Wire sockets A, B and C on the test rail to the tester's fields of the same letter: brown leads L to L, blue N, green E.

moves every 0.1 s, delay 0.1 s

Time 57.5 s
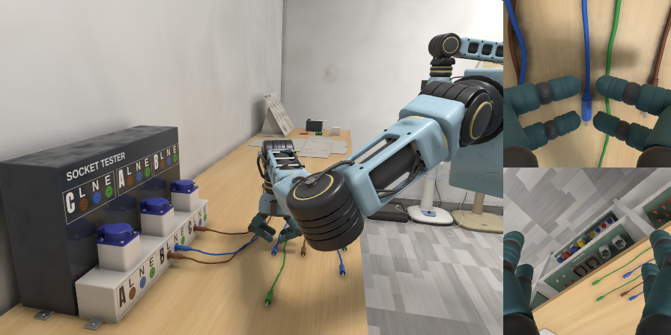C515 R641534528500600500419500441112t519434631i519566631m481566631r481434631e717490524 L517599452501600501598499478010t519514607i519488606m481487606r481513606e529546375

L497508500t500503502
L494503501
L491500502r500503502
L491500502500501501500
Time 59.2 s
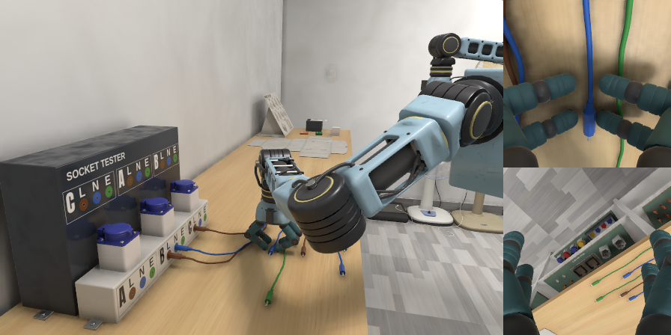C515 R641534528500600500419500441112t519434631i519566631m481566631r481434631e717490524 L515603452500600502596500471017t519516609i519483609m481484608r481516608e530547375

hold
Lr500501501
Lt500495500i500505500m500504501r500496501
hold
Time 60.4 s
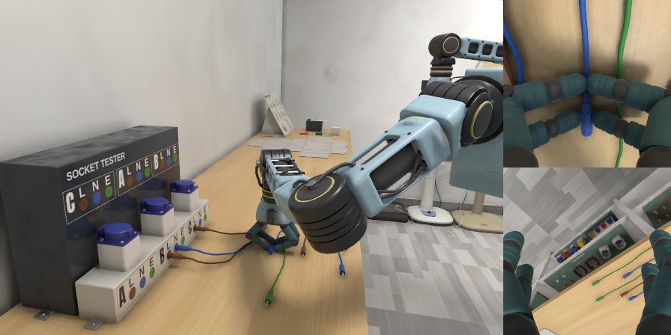C515 R641534528500600500419500441112t519434631i519566631m481566631r481434631e716490524 L515603452500600502596501472000t519506609i519492609m481487608r481513608e530547375

Lt500495496i500508494m500508496r500492496
Lt500492493i500513489m500513491r500487491
Lt500491492i500514488m500513490r500487490
Lr500488491
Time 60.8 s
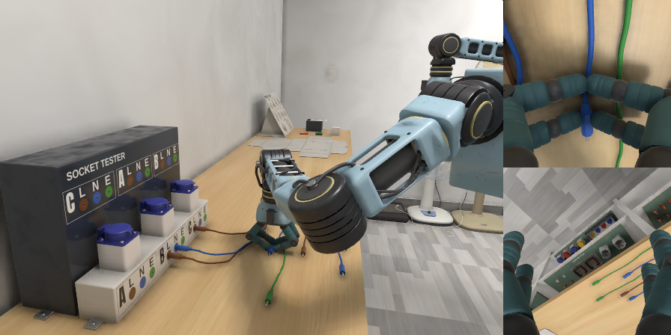C515 R641534529500600500419500441112t519434631i519566631m481566631r481434631e716490524 L515603452500600502596501472000t519506608i519493608m481489608r481510607e530547375

hold
Lt500492494i500513490m500512492
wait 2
L499491501
L496483503500502500500
L488477508500513500500
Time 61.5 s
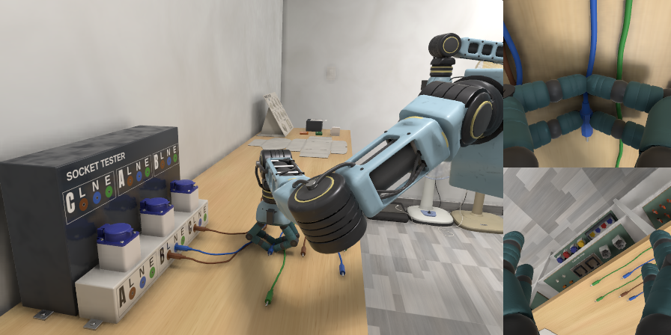C515 R641534528500600500419500441112t519434631i519566631m481566631r481434631e717490524 L515603452500600502596500472000t519506608i519493608m481489607r481510607e530547375

L481477512500526500500
L477481515500537500500
L476485515499541500500
L477489515499542501500
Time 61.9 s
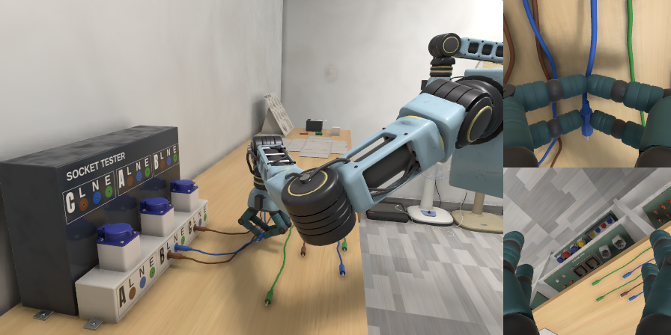C515 R641534528500600500419500441112t519434631i519566631m481566631r481434631e717490524 L510595455501600502586500448000t519506608i519493608m481489608r481510607e527546380

L478491514500542501500
L479492514500542501500
L479493514500542501500
L478495515500542501500
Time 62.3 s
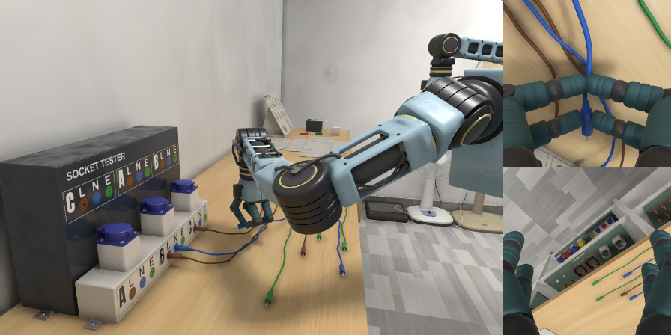C515 R641534528500600500419500441112t519434631i519566631m481566631r481434631e717490524 L501592461501600500549500413000t519506608i519493609m481489608r481510607e524545388

L477499514500542501500
L478508512500542501500
L480516509501540502500
L482519507501529502500
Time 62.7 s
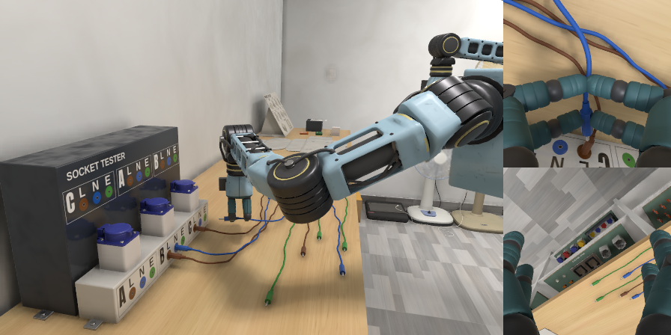C515 R641534529500600500419500441112t519434631i519566631m481566631r481434631e717490524 L493592466501600500500500400000t519506608i519493609m481489608r481510607e522544396

L483516505501517501500
L489510502
hold
hold
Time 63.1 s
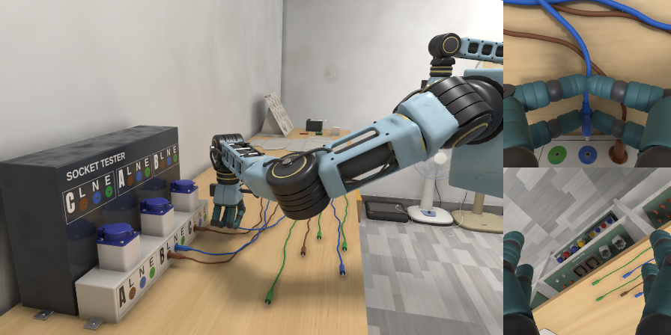C515 R641534528500600500419500441112t519434631i519566631m481566631r481434631e717490524 L487598468500600500473500404000t519506608i519493609m481489608r481510607e523545400

L501500499500500501500
hold
L500499500
L496498501500501499500i500513489
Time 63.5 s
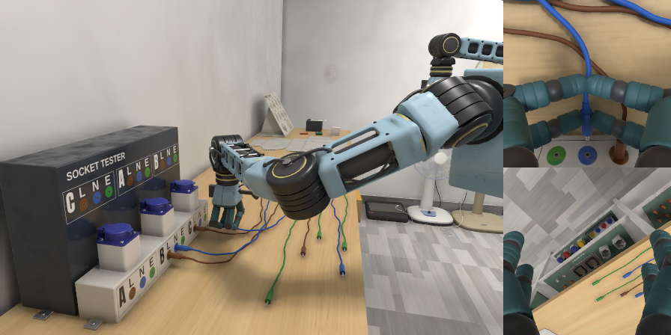C515 R641534528500600500419500441112t519434631i519566631m481566631r481434631e717490524 L487598468500600500473500404000t519506608i519493609m481489608r481510607e523545400

L491497502499502499500
L488497503499502499500
L487497502
L490498502500501500500
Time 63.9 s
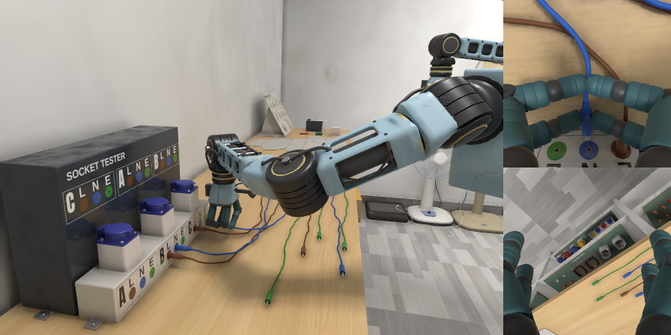C515 R641534528500600500419500441112t519434631i519566631m481566631r481434631e717490524 L484598469501600499471500404000t519505608i519493609m481489608r481510607e522544403

L492499501
L494499501
L495499500
L496499501
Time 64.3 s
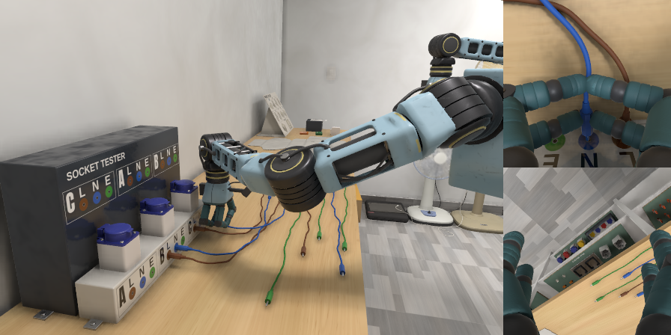C515 R641534528500600500419500441112t519434631i519566631m481566631r481434631e717490524 L481597470501600499471500404000t519505608i519493609m481489608r481510607e522543406

L496499501500500500500
hold
hold
hold
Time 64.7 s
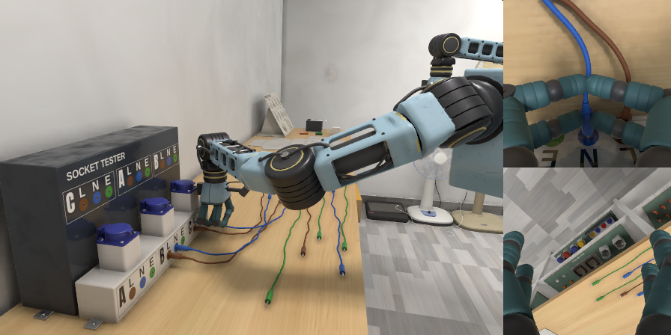C515 R641534528500600500419500441112t519434631i519566631m481566631r481434631e717490524 L479597470501600499471500404000t519505608i519493609m481489608r481510607e522543407

hold
Lt500488489i500518482m500517484r500483485
Lt500486487i500521478m500520481r500480481
L499500499i500521477m500520480r500480480
L498500500t500486487
L496501500
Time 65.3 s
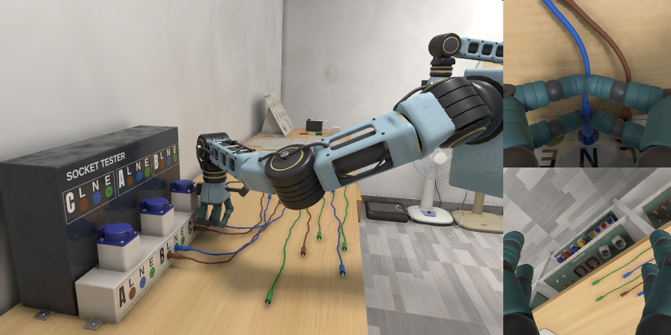C515 R641534528500600500419500441112t519434631i519566631m481566631r481434631e717490524 L479597470501600499471500404000t519505608i519493609m481490607r481509607e522543407

L494501501
L493501501
L493501501
L493501501
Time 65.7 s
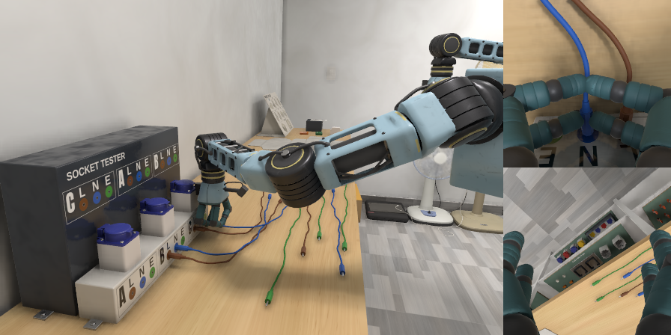C515 R642534528500600500419500441112t519434631i519566631m481566631r481434631e717490524 L478598470501600499471500404000t519505608i519493609m481490607r481509607e522543409

L493501501i500522476
L493501501
L493501501
L493501501
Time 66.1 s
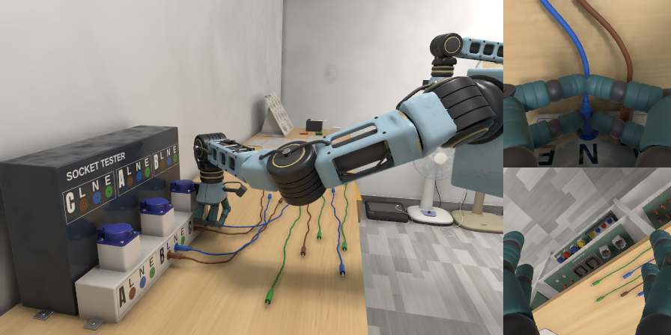C515 R642534528500600500419500441112t519434631i519566631m481566631r481434631e716490524 L477598470501600499471499404000t519505608i519493609m481490607r481509607e522542410

hold
L497501500
L501501499m500519482r500481482
L504501498r500481481
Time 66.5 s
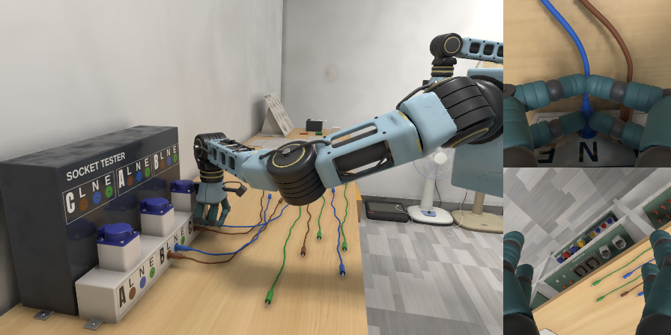C515 R642534528500600500419500441112t519434631i519566631m481566631r481434631e716490524 L477597471500600500471500404000t519505608i519493609m481491607r481509607e522542410

L505501498
L502501499
L499501500
hold
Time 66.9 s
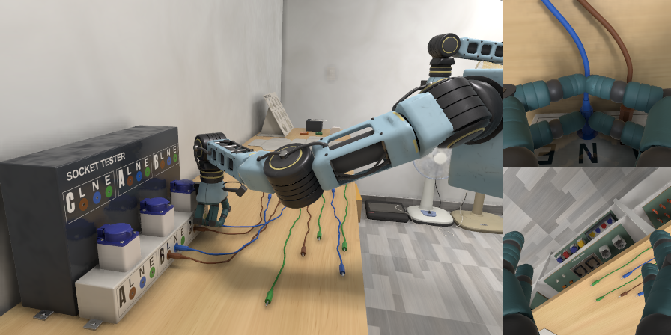C515 R641534529500600500419500441112t519434631i519566631m481566631r481434631e716490524 L477597470501600499471500404000t519505608i519493609m481491607r481509607e522543408

hold
L499502500
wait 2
L500502500t500488489i500519479m500517484r500483484
L502500499t500499496i500507491m500506494r500494494
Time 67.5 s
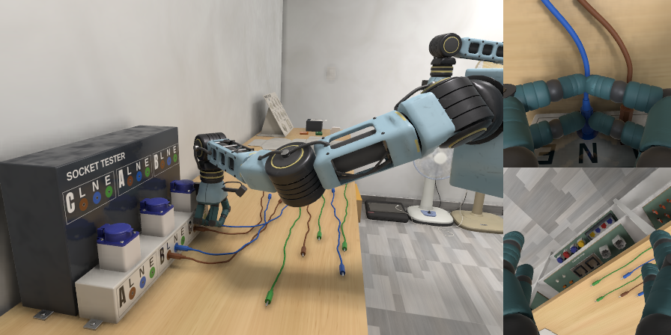C515 R641534528500600500419500441112t519434631i519566631m481566631r481434631e717490524 L477597470501600499471500404000t519505608i519493609m481491607r481509607e522543409

L504490498t500513501i500490499m500492501r500508501
L509479497500499499500t500518501i500484500m500486502r500514502
L522471491500491499500t500518502i500482501m500484503r500516503
L534469482500480500500t500509501i500488501m500490502r500510502
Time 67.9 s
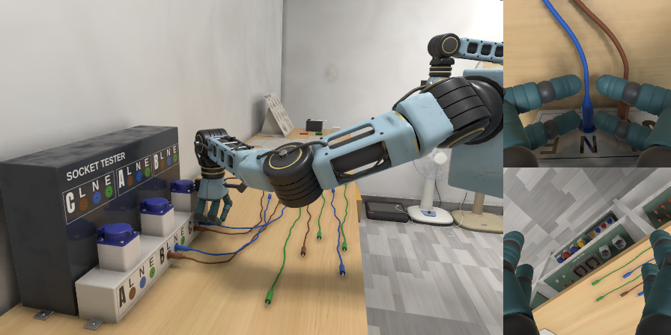C515 R641534529501600500419500441112t519434631i519566631m481566631r481434631e717490524 L479593470501600499472500404017t519518608i519485608m481483607r481517607e522542408

L540477464500468500500i500495500m500496501r500504501
L538486449500460499500i500499500
L533495439500456498500e506479429
L528498437500454498500e507459429
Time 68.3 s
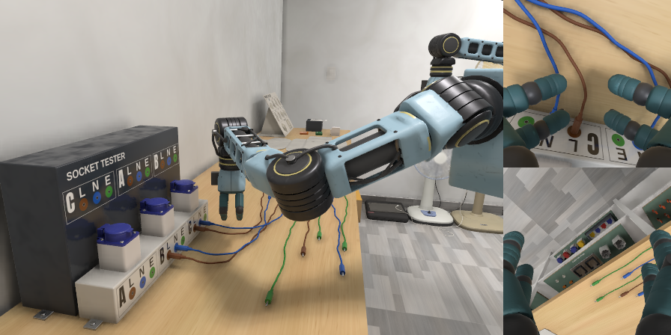C515 R641534528500600500419500441112t519434631i519566631m481566631r481434631e717490524 L491586458500600501510501401031t519524609i519477609m481477609r481523609e522541391

L524499440499456498500
L523498446499459498500
L524498448499460498500e512383473
L525498444500457499500e523385487
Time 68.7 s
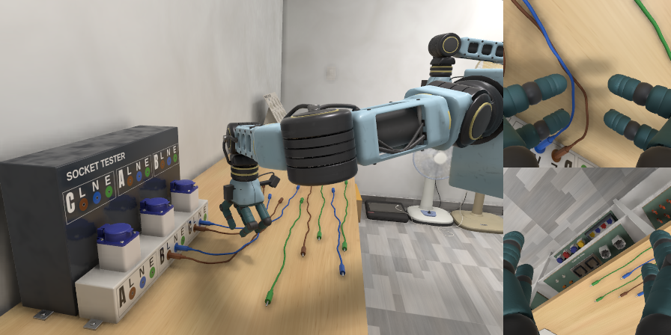C515 R641534528500600500419500441112t519434631i519566631m481566631r481434631e717490524 L499586437500600501558500419031t519523609i519477609m481477609r481523609e524521367

L524498437500456499500
L524498434501457499500
L522498440501464499500
L518499451500473499500
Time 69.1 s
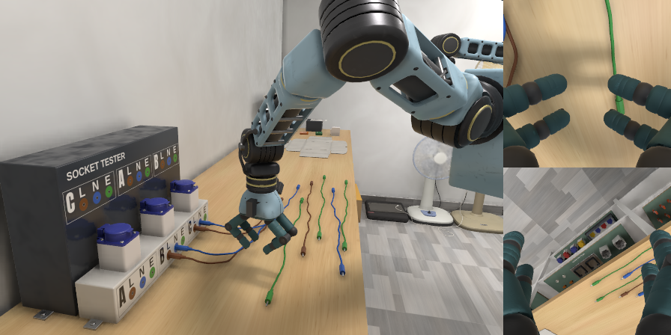C515 R641534529500600500419500441112t519434631i519566631m481566631r481434631e717490524 L508586417500600501590501457031t519523609i519477609m481477609r481523609e534486363

L512499467500483499500
L507499483
hold
L501500498
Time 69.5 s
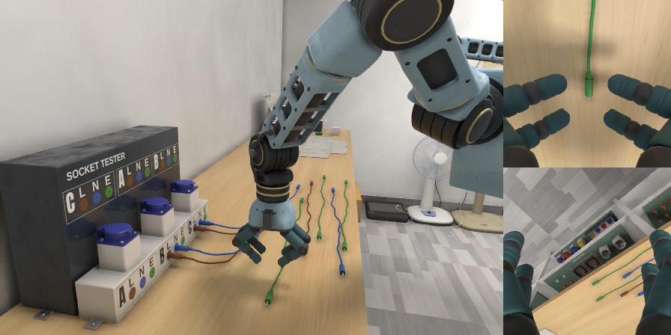C515 R641534528500600500419500441112t519434631i519566631m481566631r481434631e716490524 L512586406500600502597500475031t519523609i519477609m481477609r481523609e542476361

hold
Lt500499500i500501500m500501500r500499500
L501505499t500495500i500505500m500505500r500495500
L501515499
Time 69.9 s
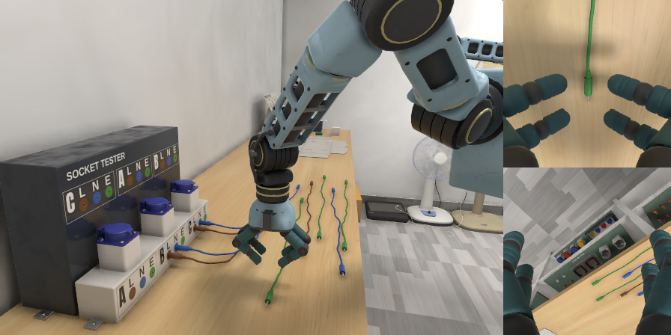C515 R641534528500600500419500441112t519434631i519566631m481566631r481434631e716490524 L512586406501600502597500475030t519523609i519477609m481477609r481523609e543476361

L501525499499499500500t500495500i500505500m500505500r500495500
L501531499t500499500i500501500m500501500r500499500
L502531499t500495497i500507496m500508496r500492496
L502528499500499501500t500499500i500501500m500501500r500499500
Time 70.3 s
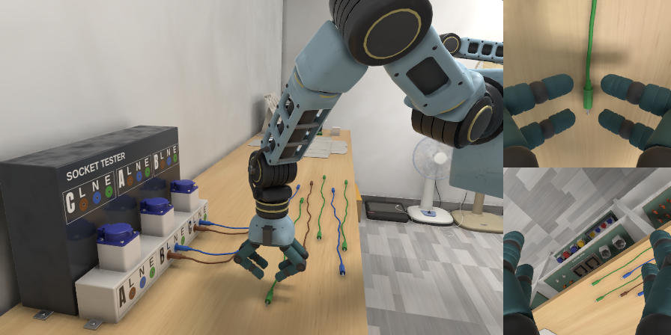C515 R641534528500600500419500441112t519434631i519566631m481566631r481434631e716490524 L512595406501600501597499476020t519518609i519482609m481482609r481518609e538481362

L502523498t500495497i500508496m500508496r500492496
L502518499t500501501i500499501m500499501r500501501
L501511499t500501502i500499502m500498502r500502502
hold
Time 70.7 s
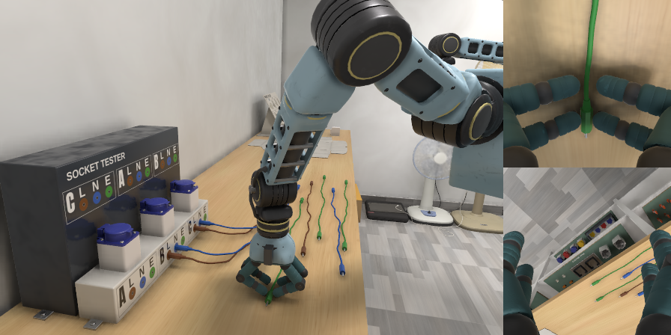C515 R641534528500600500419500441112t519434631i519566631m481566631r481434631e717490524 L512603405501600501597500477013t519515607i519486607m481486607r481513607e533487363

Lt500501501
Lt500501501
Lt500501501i500499501
Lt500500501i500500501m500499502r500501502
Lt500496501i500504501m500504501r500496501
L501502499
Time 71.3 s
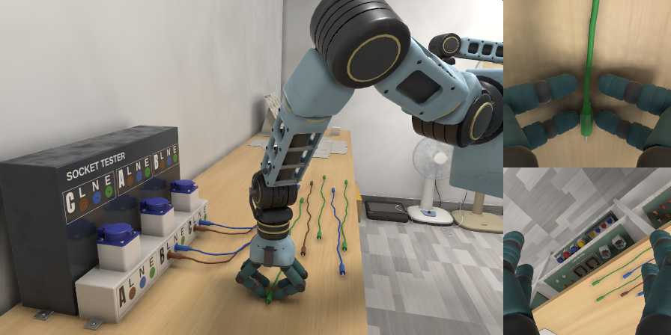C515 R641534528500600500419500441112t519434631i519566631m481566631r481434631e716490524 L512603405500600501597500477015t519516608i519485608m481485608r481515608e533487363

Lt500495501i500505501m500504501r500496501
Lt500495500i500505500m500500501
Lt500495500i500505500r500501500
Lt500495500i500505500
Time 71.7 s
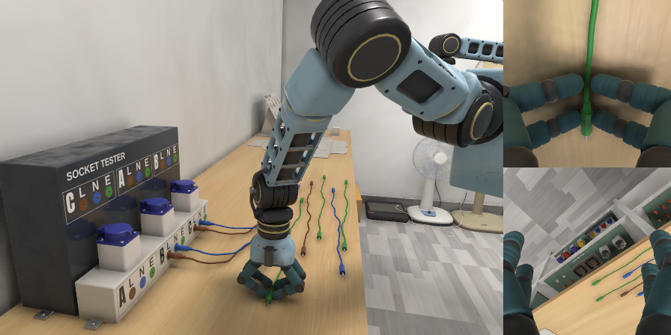C515 R641534529500600500419500441112t519434631i519566631m481566631r481434631e716490524 L512603405500600501597500477003t519509609i519490609m481487609r481512609e533487363

Lt500495500i500505500
Lr500501501
Lt500499500i500503500
Lt500497497i500506496m500506497r500494497
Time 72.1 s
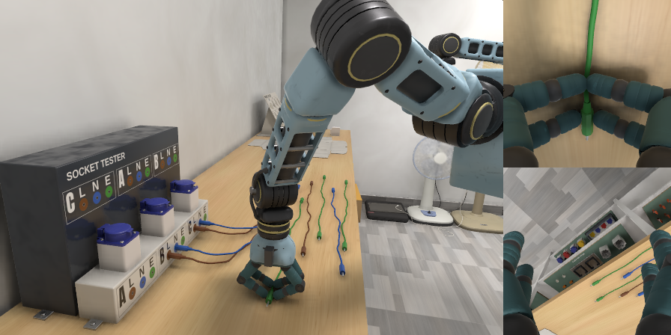C515 R641534529500600500419500441112t519434631i519566631m481566631r481434631e716490524 L512603405500600501597500477000t519506609i519492609m481487609r481513609e533487363

L500502499t500493494i500511492m500511493r500489493
Lt500491492i500514488m500514489r500486489
L501501499m500513491r500488491
Lm500512491
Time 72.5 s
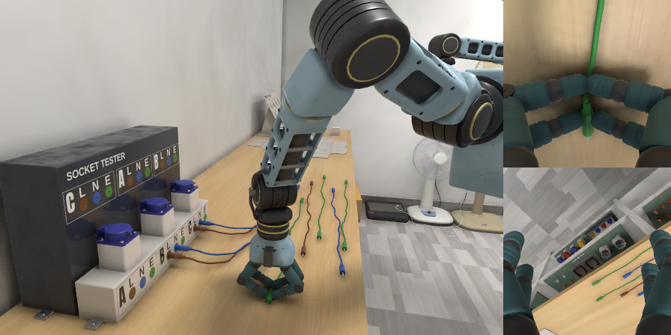C515 R641534529500600500419500441112t519434631i519566631m481566631r481434631e716490524 L512603405500600501597500477000t519506608i519493608m481490608r481511607e533487363

Lt500492494i500513490
hold
hold
L501490499
L499480499500502500500
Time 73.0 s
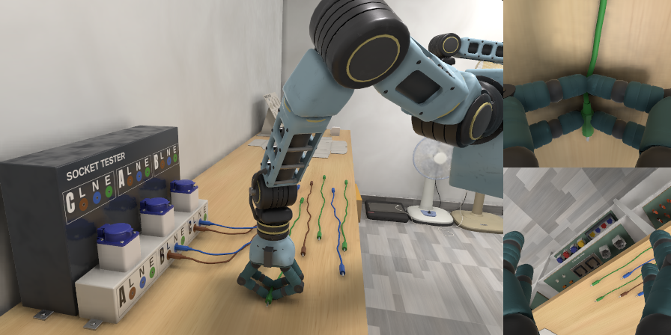C515 R641534528500600500419500441112t519434631i519566631m481566631r481434631e716490524 L512603405500600501597500477000t519506608i519494608m481490608r481511607e533487363

L491473500500514500500
L481475500500527500500
L472483500500537500500
L467492500500542500500
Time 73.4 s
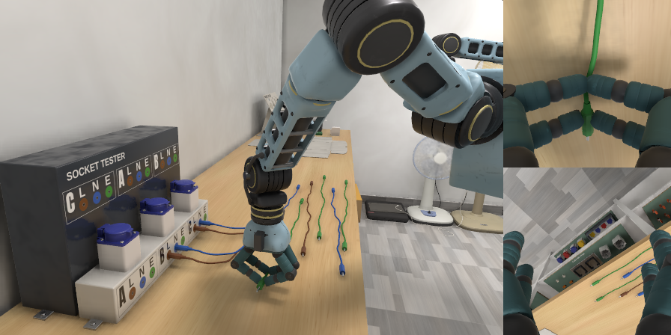C515 R641534528500600500419500441112t519434631i519566631m481566631r481434631e716490524 L508595405500600501591500458000t519506608i519494608m481490608r481511607e536483362

L466498500500544500500
L467500499500545500500
L468500499500545501500
L468500499500545501500t500491493
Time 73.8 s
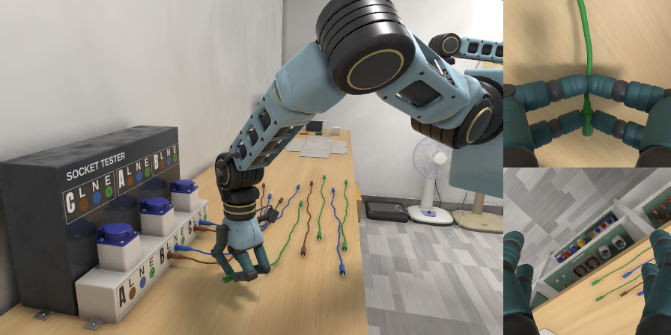C515 R641534528500600500419500441112t519434631i519566631m481566631r481434631e717490524 L496594405501600501557500418000t519506609i519494609m481490607r481511607e534489361

L467500500500545502500
L466501500500544501500
L464504501500543501500
L462506502500540501500
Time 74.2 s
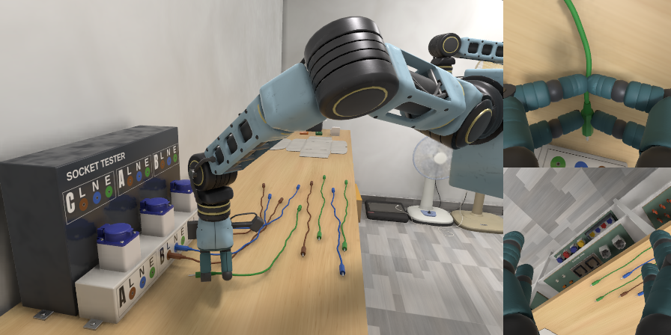C515 R641534528500600500419500441112t519434631i519566631m481566631r481434631e717490524 L484595405501600500506500400000t519506609i519494609m481490607r481511607e531497361

L467508503500529502500
L474509503500517502500
L485506502
hold
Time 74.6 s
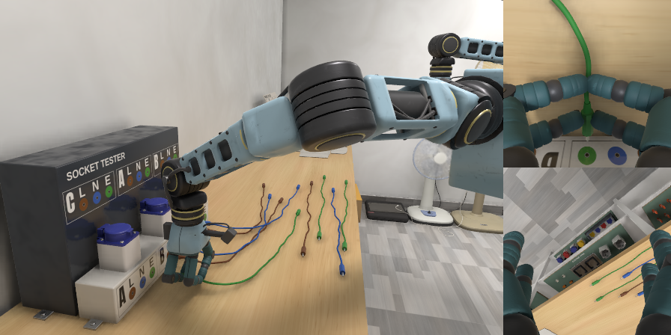C515 R641534528500600500419500441112t519434631i519566631m481566631r481434631e717490524 L472598406501600501474501403000t519506609i519494609m481490607r481511607e527508363

hold
hold
hold
hold
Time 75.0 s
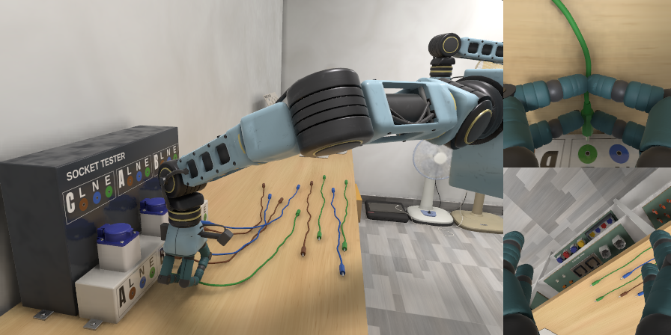C515 R641534528500600500419500441112t519434631i519566631m481566631r481434631e717490524 L471598407500600500473500404000t519506609i519494609m481490607r481511607e526510364

L496499501
L492498503499499499500
L489498504
L488498504
L490498502
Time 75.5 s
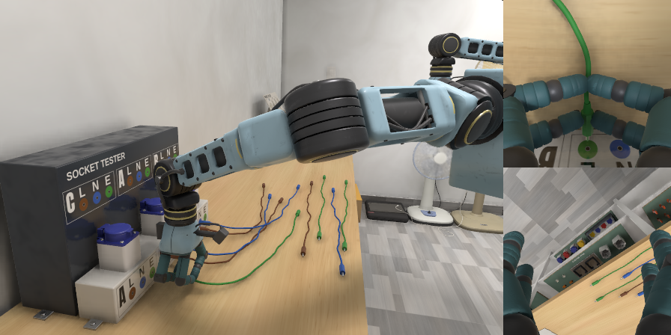C515 R641534528500600500419500441112t519434631i519566631m481566631r481434631e717490524 L469598407501600500474500404000t519506609i519494609m481490607r481511607e525514365

L493498502
L495499501
L496499501
L497499501
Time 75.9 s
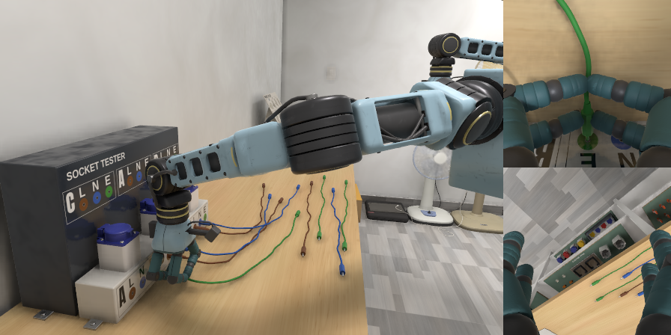C515 R641534528500600500419500441112t519434631i519566631m481566631r481434631e717490524 L465597408501600500474500403000t519506609i519494609m481490607r481511607e524517367

L497499501
hold
hold
hold
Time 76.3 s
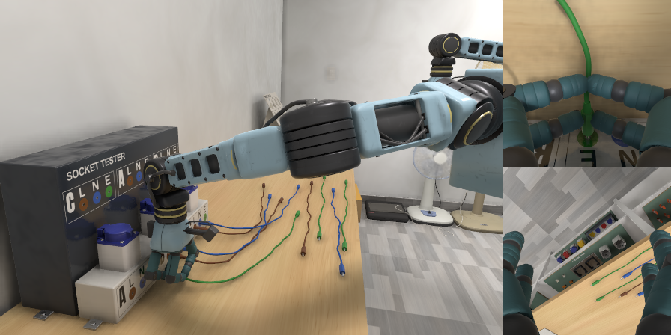C515 R641534528500600500419500441112t519434631i519566631m481566631r481434631e717490524 L465597408501600499474500403000t519506609i519494609m481490607r481511607e524519367

Lt500490491i500515487m500514489r500486489
L498500500t500486487i500520479m500519482r500480482
L497500500t500485485i500521477m500520480r500480480
L496500501
L495501501r500480481
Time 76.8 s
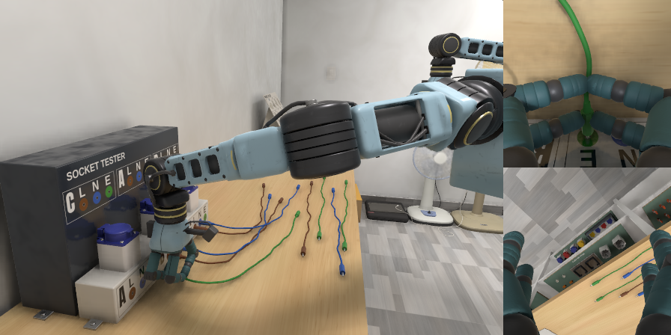C515 R641534528500600500419500441112t519434631i519566631m481566631r481434631e716490524 L464597408500600499474500403000t519506609i519494608m481490607r481510607e524519368

L495501501
L494501501
L492501502
L491501502
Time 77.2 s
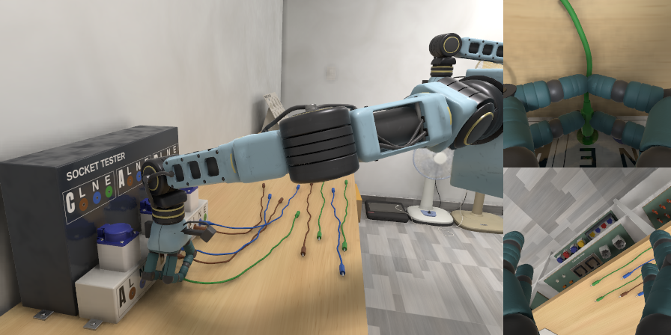C515 R642534528500600500419500441112t519434631i519566631m481566631r481434631e716490524 L463598409500600499474500403000t519506608i519494608m481490607r481510607e524521369

L491501502
L491501501
L493501501
hold
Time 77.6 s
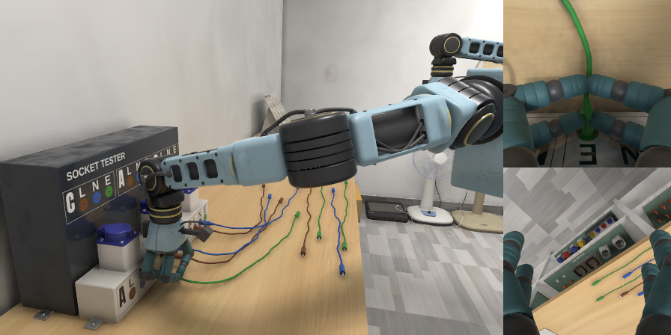C515 R642534528500600500419500441112t519434631i519566631m481566631r481434631e716490524 L462598409500600500474500403000t519506608i519494608m481491607r481510607e523523370

L494501501
L497501500
L501501500
L503501499
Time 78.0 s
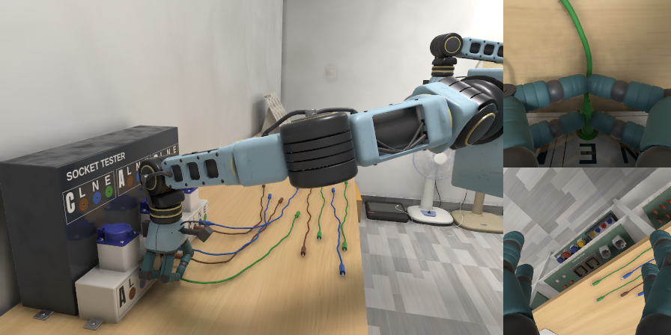C515 R642534528500600500419500441112t519434631i519566631m481566631r481434631e716490524 L462598409500600500474500403000t519506608i519494608m481491607r481510607e523523370

L504500499
L502500500
L499501501
L498501501
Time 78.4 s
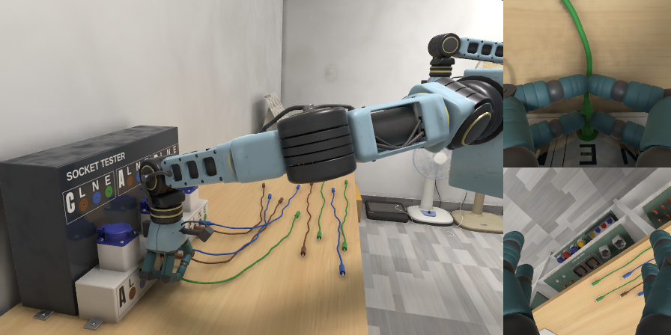C515 R641534529501600500419500441112t519434631i519566631m481566631r481434631e716490524 L462598409500600499474500403000t519506608i519494608m481491607r481510607e524521369

hold
hold
hold
L500501500t500487488i500518481m500517484r500483484
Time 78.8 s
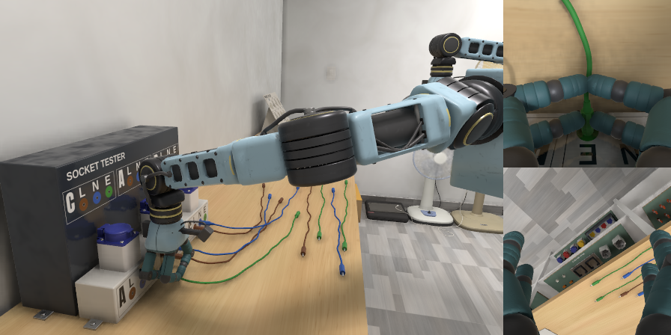C515 R641534528500600500419500441112t519434631i519566631m481566631r481434631e716490524 L462598409500600500474500403000t519506608i519494608m481491607r481510607e524522369

L502500499t500498495i500506492m500507493r500493493
L504491499t500512499i500490499m500492500r500507500
L507481498500499499500t500517501i500483501m500487502r500513502
L518471496500494500500t500518502i500481502m500485502r500514502
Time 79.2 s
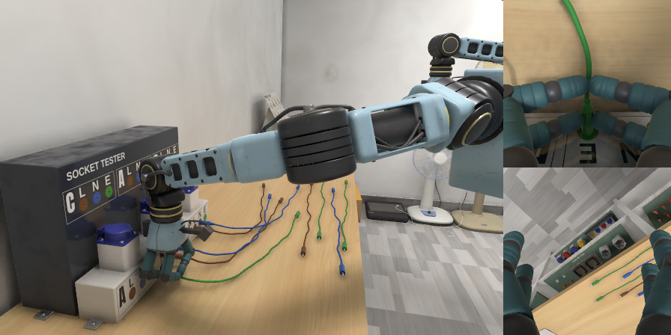C515 R641534529501600500419500441112t519434631i519566631m481566631r481434631e716490524 L462597409500600500474500403003t519511607i519491606m481488606r481512606e524521369

L532469496500486500500t500509501i500488502m500490502r500510502
L548475505500477500500t500503500i500495501m500496501r500504501
L558484517500469499500t500499500
L562492528501463498500
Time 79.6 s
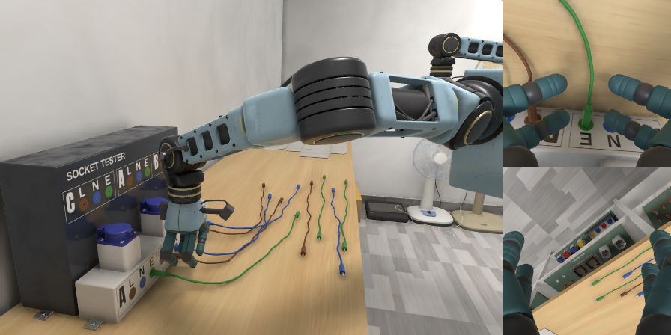C515 R641534528500600500419500441112t519434631i519566631m481566631r481434631e717490524 L474587410499600499492499400031t519524609i519477609m481477609r481523609e527507363

L561497535501459498500
L558499538501457498500
L556499538501457498500
L555499538501457499500
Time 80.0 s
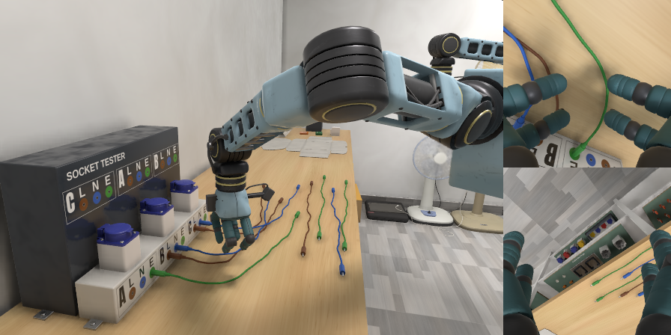C515 R641534528501600500419500441112t519434631i519566631m481566631r481434631e716490524 L494586422500600500540500409030t519523609i519477609m481477609r481523609e530499362

L555499538501458499500
L557499540501458499500
L558499540501459499500
L555499538501463499500
